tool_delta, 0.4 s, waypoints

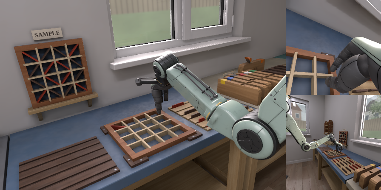R 35 386 811, -2 100 7, -4 -7 100, 6, tips 19 39 149, 21 74 150, 8 53 89, -13 48 79. Base. Camera 449, -3 37 93, 100 9 0

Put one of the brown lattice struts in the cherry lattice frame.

R358537511502502461501t500500500i499500500m500500500r500500499 B500500500
